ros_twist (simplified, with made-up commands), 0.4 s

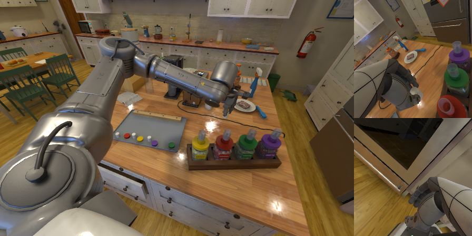R -19 -319 472, 0 0 -100, -93 -37 0, 30, tips 15 28 134, 25 74 135, 6 74 135, -11 74 131. L 672 151 1210, -1 0 -100, -100 6 1, 16, tips 16 -35 134, 25 -66 135, 6 -67 135, -11 -47 60. Base. Head 35 40. Camera 124 49 1601, 63 44 -65, 57 -82 0

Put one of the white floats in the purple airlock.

right_twist: {linear: {x: 0.000, y: -0.001, z: -0.001}, angular: {x: 0.00, y: 0.00, z: 0.00}}
right_gripper: {position: 0.030}
right_thumb: {thumb_x: 0.000, thumb_y: 0.000, thumb_z: 0.000}
right_index: {index_x: 0.000, index_y: 0.000, index_z: 0.000}
right_middle: {middle_x: 0.000, middle_y: 0.000, middle_z: 0.000}
right_ring: {ring_x: 0.000, ring_y: 0.000, ring_z: 0.000}
left_twist: {linear: {x: 0.114, y: -0.258, z: 0.008}, angular: {x: 0.02, y: -0.01, z: -0.29}}
left_gripper: {position: 0.000}
left_thumb: {thumb_x: 0.000, thumb_y: 0.000, thumb_z: 0.000}
left_index: {index_x: 0.000, index_y: 0.000, index_z: 0.000}
left_middle: {middle_x: 0.000, middle_y: 0.000, middle_z: 0.000}
left_ring: {ring_x: 0.000, ring_y: 0.000, ring_z: 0.000}
cmd_vel: {linear: {x: 0.000, y: 0.000}, angular: {z: 0.000}}
head: {pan: 0.00, tilt: 0.00}
